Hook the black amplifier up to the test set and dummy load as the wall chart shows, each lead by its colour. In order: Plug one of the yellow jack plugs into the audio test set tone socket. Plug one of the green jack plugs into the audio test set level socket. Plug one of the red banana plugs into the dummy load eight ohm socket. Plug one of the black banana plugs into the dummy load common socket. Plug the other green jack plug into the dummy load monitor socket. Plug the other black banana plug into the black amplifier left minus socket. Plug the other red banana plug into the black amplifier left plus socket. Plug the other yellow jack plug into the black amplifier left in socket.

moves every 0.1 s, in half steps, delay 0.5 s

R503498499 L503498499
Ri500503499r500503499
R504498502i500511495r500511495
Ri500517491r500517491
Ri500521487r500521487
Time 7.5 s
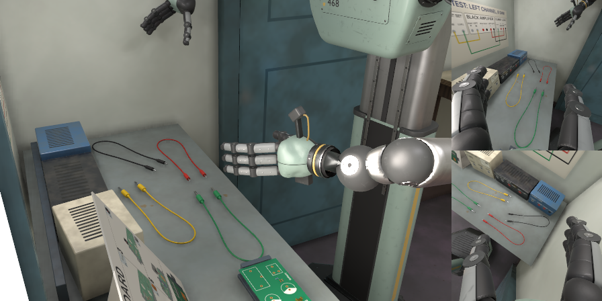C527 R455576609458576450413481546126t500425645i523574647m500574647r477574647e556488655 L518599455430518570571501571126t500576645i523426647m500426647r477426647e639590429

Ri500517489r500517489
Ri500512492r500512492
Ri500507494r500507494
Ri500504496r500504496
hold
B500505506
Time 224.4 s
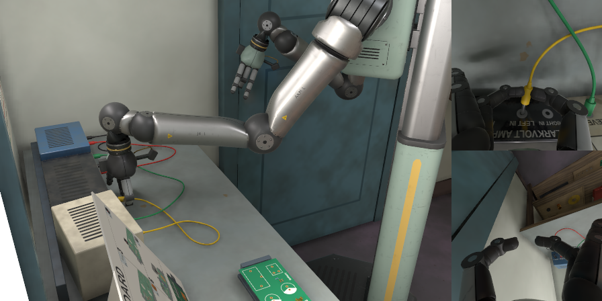C527 R514625630460591507494505400024t500478629i523603629m500520631r477602629e609625627 L437661500502600496540495409007t500514627i523399631m500490629r477397628e526613501

L504500500
L508498501
L512498503
L516498504
L515500506
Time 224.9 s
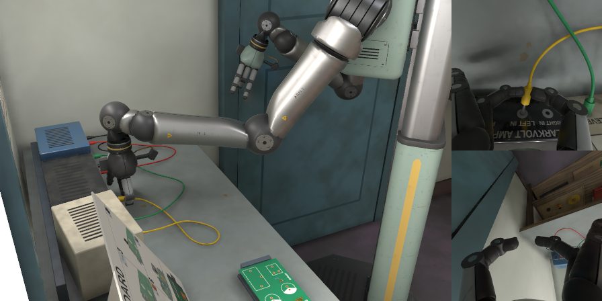C527 R514625629460591507494505400024t500478629i523603629m500520631r477602629e609625627 L437661500502600495540494409007t500514627i523399631m500490629r477397628e525613501

L509498504
hold
L502498501
hold
hold
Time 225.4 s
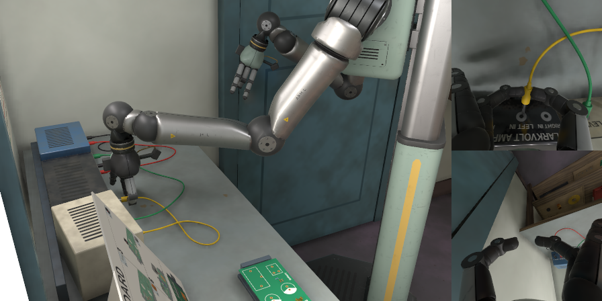C527 R514625629460591507494505400024t500478629i523603629m500520631r477602629e609625627 L439661501502600495540495409006t500514627i523399631m500490629r477397628e528614501

hold
L500498500498500499500
L498498499494500498500
L494498499494500498500
L492498499494500498500
L493498497497500501500
L491498496503500503500
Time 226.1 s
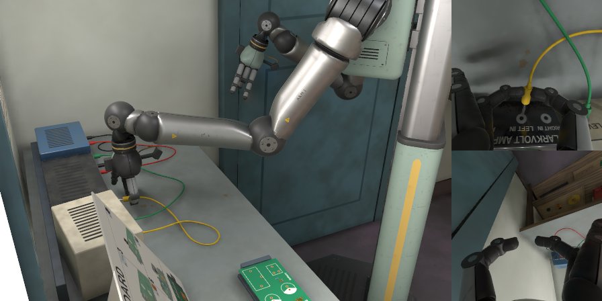C527 R514625629460591507494505400024t500478629i523603629m500520631r477602629e609625627 L440661501503600495540494409006t500514627i523399631m500490629r477397628e528614501

L502498501500500500500
L503496499500500500500
hold
L502498501
hold
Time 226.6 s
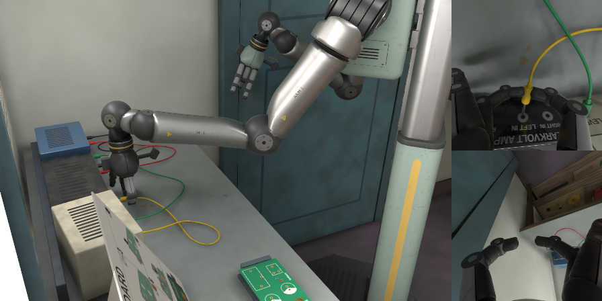C527 R514625629460591507494505400024t500478629i523603629m500520631r477602629e609625627 L438662501504600492540491409006t500514627i523399631m500490629r477397628e526613500

hold
hold
L503498499502500501500
L506498501
L506496502500496500500
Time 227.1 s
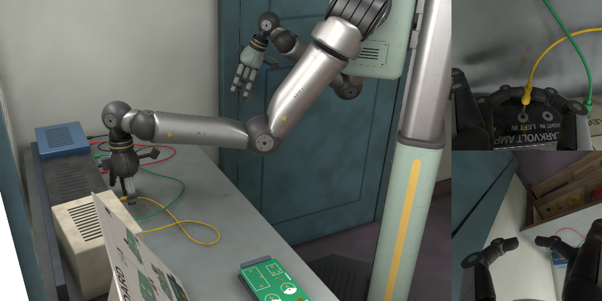C527 R514625629460591507494505400024t500478629i523603629m500520631r477602629e609625627 L438661501504600492540491409007t500514627i523399631m500490629r477397628e526613500

L505496504500494500500
L504494506499492502500
L504494506499492502500
L501494503502492501500
L499496502502492501500
L496496500
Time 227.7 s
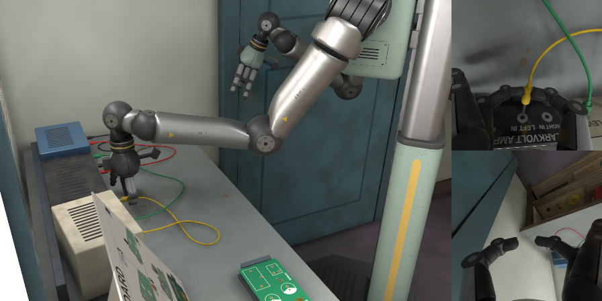C527 R514625629460591507494505400024t500478629i523603629m500520631r477602629e609625627 L439661501504600492542492410006t500514627i523399631m500490629r477397628e527613501

L492496499502498501500
L493498497504498502500
L493498497505500504500
L493496497507502505500
L493498497507504503500
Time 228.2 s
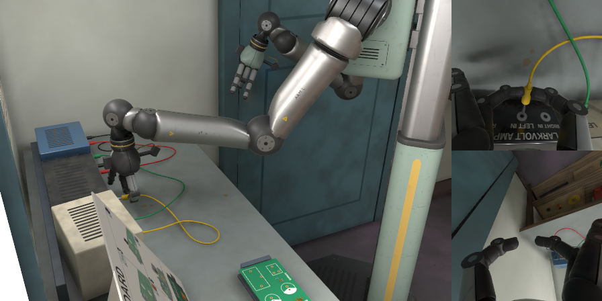C527 R514625629460591507494505400024t500478629i523603629m500520631r477602629e609625627 L439660502503600493548492413006t500514627i523399631m500490629r477397628e526613501

L493498497509508504500
L491498496509510504500
L491498496507508505500
L504498502496496498500
hold
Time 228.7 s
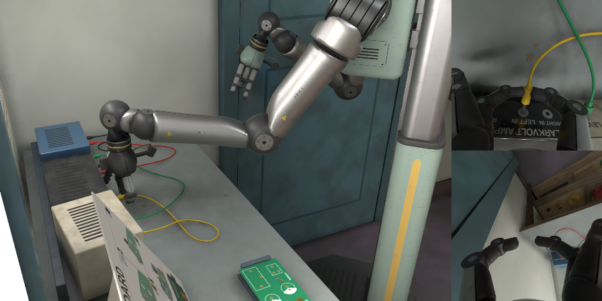C527 R514625629460591507494505400024t500478629i523603629m500520631r477602629e609625627 L436660501501600497549497413006t500514627i523399630m500490629r477397628e526613502

hold
hold
hold
hold
L499500497507504503500
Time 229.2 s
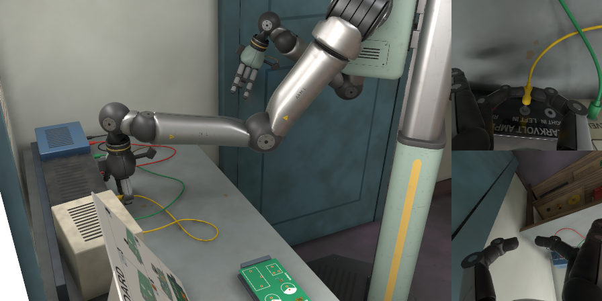C527 R514625629460591507494505400024t500478629i523603629m500520631r477602629e609625627 L436660501499600501545502411006t500514627i523399630m500490629r477397628e526613503

L497500497519512510500
L495498496513514516500
L493498497488508517500
L492498499471504516500
L493498497466504518500
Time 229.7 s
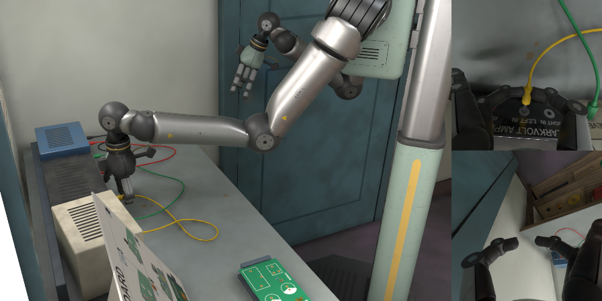C527 R514625629460591507494505400024t500478629i523603629m500520631r477602629e609625627 L436660501500600500546500411006t500514627i523399630m500490629r477397628e525613503

L491500496477504523500
L493500497494502530500
L491496496507502535500
L492496494510502537500
L489496495499502534500
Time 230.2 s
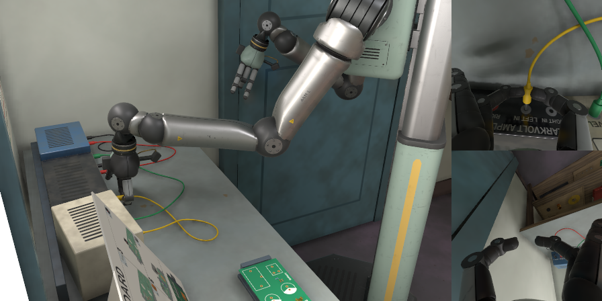C527 R514625629460591507494505400024t500478629i523603629m500520631r477602629e609625627 L435660501487599495538500408006t500514627i523399630m500490629r477397628e532617497

L489496495482502527500
L489496495470502515500
L488498497465502505500
L487498495481502498500
L485496494510502496500
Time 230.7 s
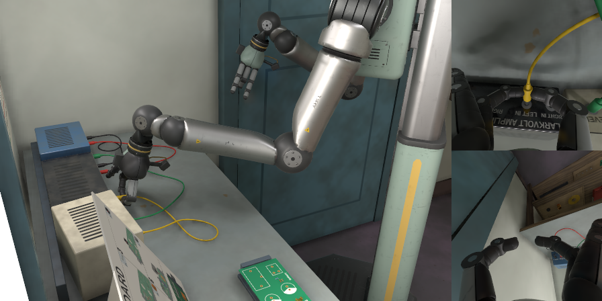C527 R514625629460591507494505400024t500478629i523603629m500520631r477602629e609625627 L434661501459591492536507407007t500514627i523399630m500490629r477397628e546621487

L488494493528500501500
L490496493529500508500
L492498494513500505500
L492498494489500495500
L489500495472500488500
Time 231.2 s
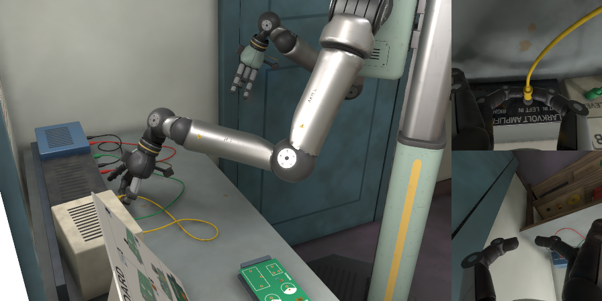C527 R514625629460591507494505400024t500478629i523603629m500520631r477602629e609625627 L433660500453584474534491406007t500515627i523399630m500490629r477397628e542617475

L489500495469500487500
L490498493485500494500
L490498493513500505500
L492498494529502513500
L492498494531500515500
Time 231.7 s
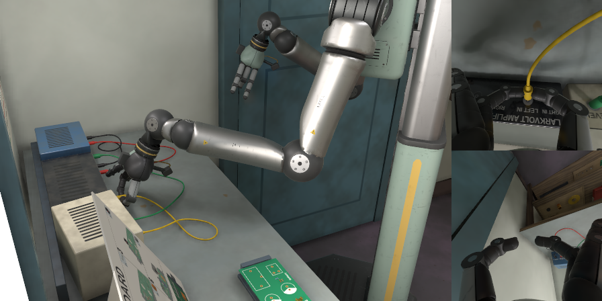C527 R514625629460591507494505400024t500478629i523603629m500520631r477602629e609625627 L433660500454587481534498406007t500515627i523399630m500490629r477397628e541617477

L492498494514500508500
L492500494489500495500
L489500495472500488500
L489500495470500489500
L490500493484500496500
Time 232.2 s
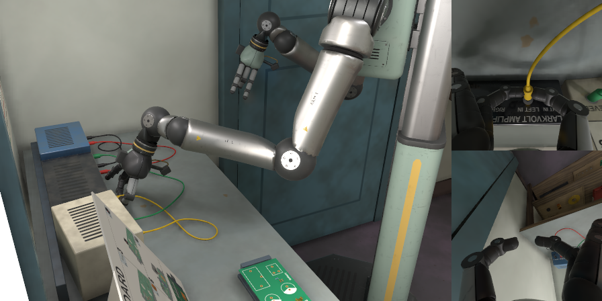C527 R514625629460591507494505400024t500478629i523603629m500520631r477602629e609625627 L432660500453587484534501406007t500515627i523399630m500490629r477397628e546620481

L488500493511500505500i500499499
L490498493528502512500
L491498492531500515500
L492500494516500509500
L492500494491500496500
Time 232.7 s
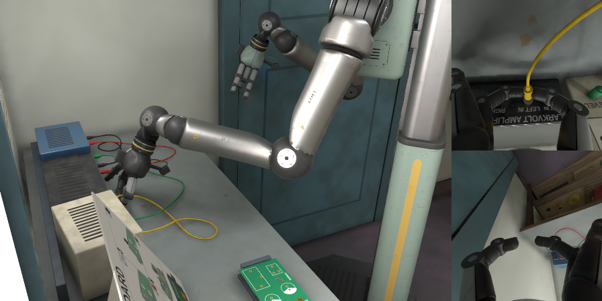C527 R514625629460591507494505400024t500478629i523603629m500520631r477602629e609625627 L432660500457586472534487407007t500515627i523399630m500490628r477397628e537615476

L492502494480500491500
L492500494486500496500
L492500494
hold
hold
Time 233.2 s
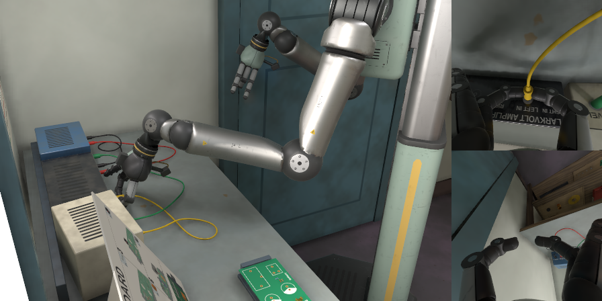C527 R514625629460591507494505400024t500478629i523603629m500520631r477602629e609625627 L432660500451586487534505406007t500515627i523400631m500490629r477397628e546620481

L490500493507500503500
L490500493517500507500
L489500491509500504500
L490500493487500495500
L488500493486500496500
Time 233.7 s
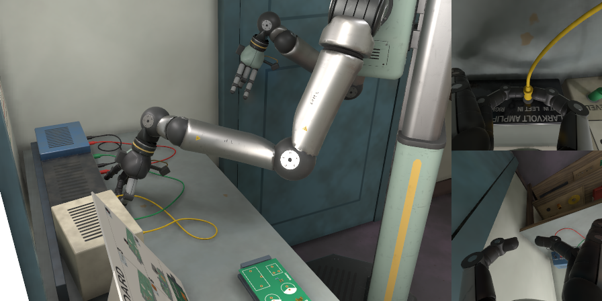C527 R514625629460591507494505400024t500478629i523603629m500520631r477602629e609625627 L432660500455586479534495406007t500515627i523400631m500490628r477397628e541617477

L486498492510500507500
L489498491
L491498492491500496500
L488500493487500495500
L488498493511500505500
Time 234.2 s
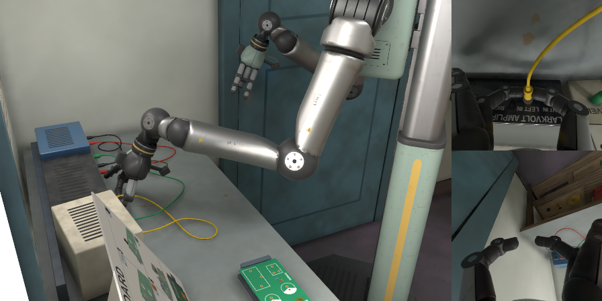C527 R514625630460591507494505400024t500478629i523603629m500520631r477602629e609625627 L431660500455587479534495406007t500515627i523400631m500490628r477397628e541617478

L489498491514500508500
L489498491490500498500
hold
L489498491511500505500
L489498491515500506500
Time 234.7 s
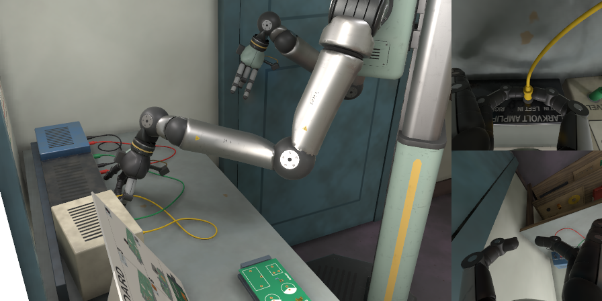C527 R514625630460591507494505400024t500478629i523603629m500520631r477602629e609625627 L431660500455587480534496406007t500515627i523400631m500490628r477397628e543619480

L490498493490500498500
hold
L491498492511500505500
L492498492522500509500
hold
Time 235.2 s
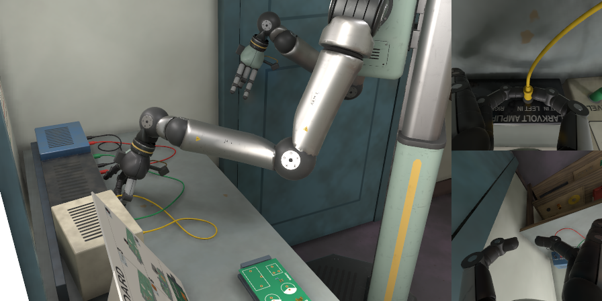C527 R514626630460591507494505400024t500478629i523603629m500520631r477602629e609625627 L431660499453587484534501406007t500515627i523400631m500490628r477397628e544619481

L494500493503498503500
hold
hold
L494498493502500501500
L492498492507500503500
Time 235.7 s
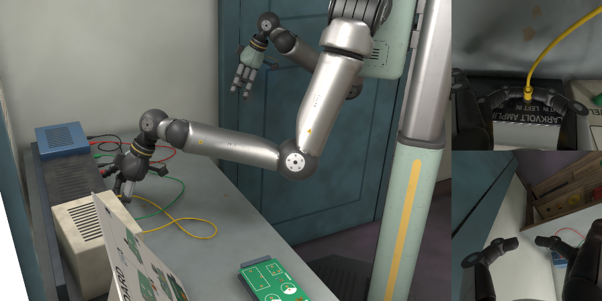C527 R514625629460591507494505400024t500478629i523603629m500520631r477602629e609625627 L430660499452587487534505406007t500515627i523400631m500490629r477397628e545620482

L491498492500498500500
L490498493482500492500
L490500493471500487500
L490500493471500487500
L491498492486500496500
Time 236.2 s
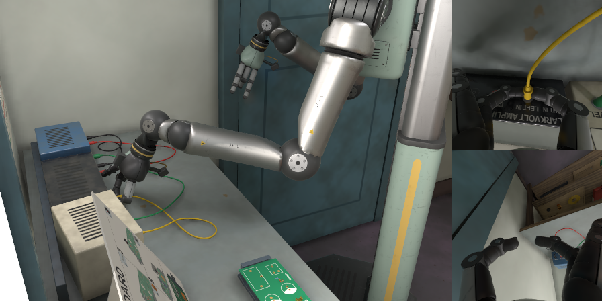C527 R514626629460591507494505400024t500478629i523603629m500520631r477602629e609625627 L430660499451586488534506406007t500515627i523400631m500490629r477397628e546621483

L491498492512500507500
L492496492528500512500
L492496492531500513500
L492498492516500509500
L493498495488498497500
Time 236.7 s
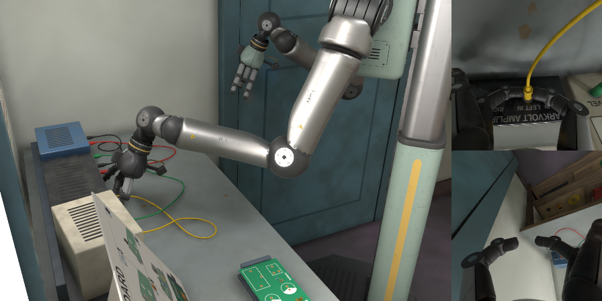C527 R514625629460591507494505400024t500478629i523603629m500520631r477602629e609625627 L430660499458587473534488407007t500515627i523400631m500490628r477397628e537615477

L493498495479498493500r500501501
L494498493489500495500r500502502
L494498493496500498500r500503503
Lr500505504
Lr500505505
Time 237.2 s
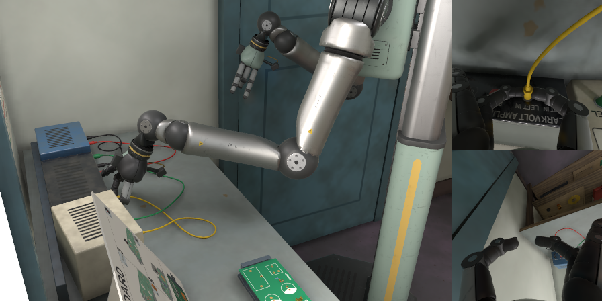C527 R514625629460591507494505400024t500478629i523603629m500520631r477602629e609625627 L429660499451587488534506406007t500515627i523400631m500490629r477397628e544620483

L499498497t500492495i500499499m500514492r500502502
L497498497t500499500i500499500m500501500r500501501
L496498494t500501500m500501500r500499499
Lm500499500
Lt500501500i500500501
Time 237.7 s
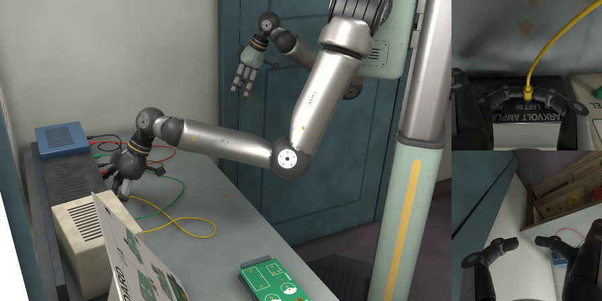C527 R514625629460591507494505400024t500478629i523603629m500520631r477602629e609625627 L429660498455587479534495406007t500515627i523400631m500490629r477397629e540617479

Lt500501500i500502502
Lt500505500i500501501m500496500r500499499
Lt500508501i500499499m500491501
Lm500490501r500501500
Lt500503501m500494501
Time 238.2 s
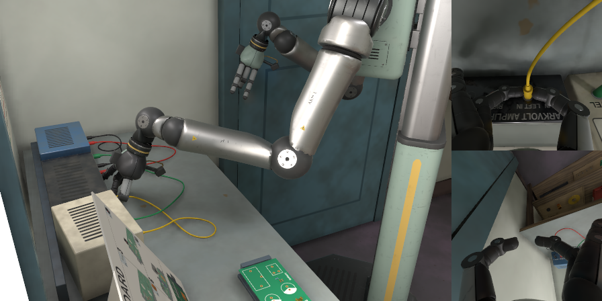C527 R514626629460591507494505400024t500478629i523603629m500520631r477602629e609625627 L429660498455587479533495406011t500517628i523399631m500488629r477397629e540617478

Lt500499501i500496496m500498501
L499498497m500501500
Lm500501500r500502501
L501500498i500496496
L504498500i500496496
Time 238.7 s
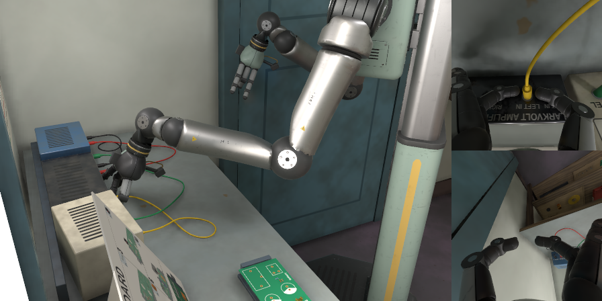C527 R514625629460591507494505400024t500478629i523603629m500520631r477602629e609625627 L428660498454587479532495406027t500524628i523401632m500479630r477397629e540617478

L508496501
L512490503r500501500
L519482506r500500499
L533468514502498501500r500495495
L550454521r500495496
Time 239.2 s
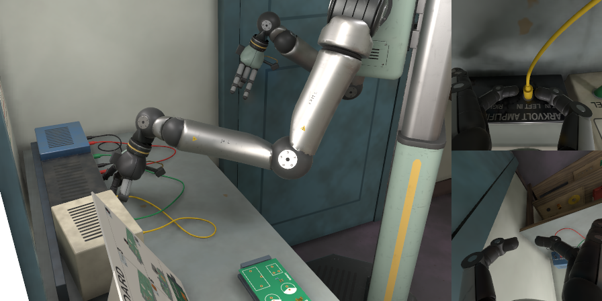C527 R514626629460591507494505400024t500478629i523603629m500520631r477602629e609625627 L429660498454586480533495406024t500522629i523401632m500480631r477399631e540617478

L565442530508502501500r500495496
L578432536516504503500
L579428534523504503500r500497497
L574430529526506505500r500498498
L560444523522506505500r500498498
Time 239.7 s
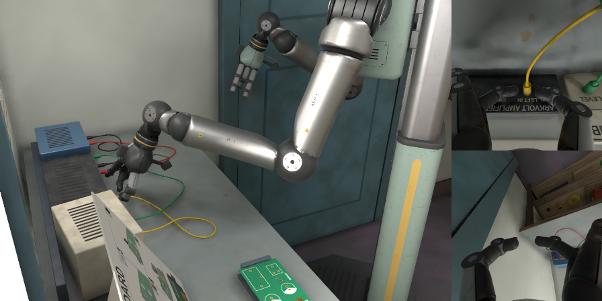C527 R514626629460591507494505400024t500478629i523603629m500520631r477602629e609625627 L436653501454586480534496406024t500522629i523401632m500480631r477402634e545619477

L541462515516504503500r500497497
L523480508510502502500
L509492504
hold
hold
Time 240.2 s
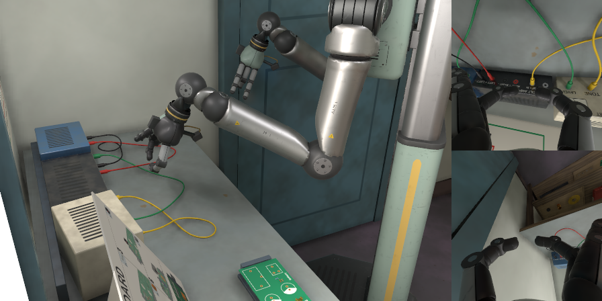C527 R514625629460591507494505400024t500478629i523603629m500520631r477602629e609625627 L455635510450587500529516406024t500522629i523401632m500480631r477400631e564626498

hold
hold
L503498499
hold
hold
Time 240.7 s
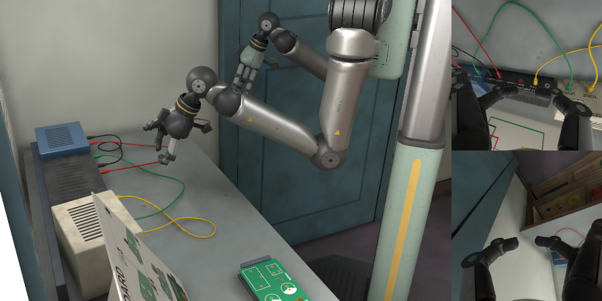C527 R514625629460591507494505400024t500478629i523603629m500520631r477602629e609625627 L458633511449586504528521406024t500522629i523401632m500480631r477400631e567627505

hold
hold
hold
hold
hold
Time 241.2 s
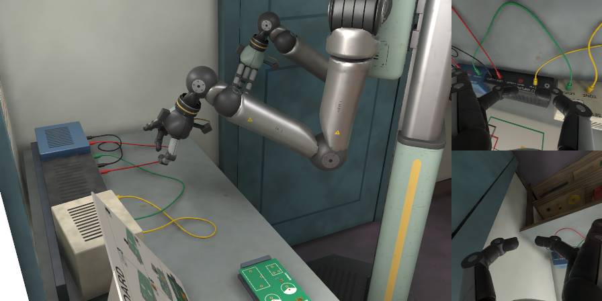C527 R514626629460591507494505400024t500478629i523603629m500520631r477602629e609625627 L458633511449586504528521406024t500522629i523401632m500480631r477400631e567627505

hold
hold
hold
hold
hold
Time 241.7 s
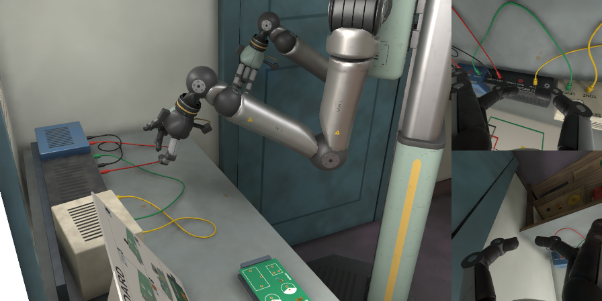C527 R514626629460591507494505400024t500478629i523603629m500520631r477602629e609625627 L458633511449586504528521406024t500522629i523401632m500480631r477400631e567627505

done
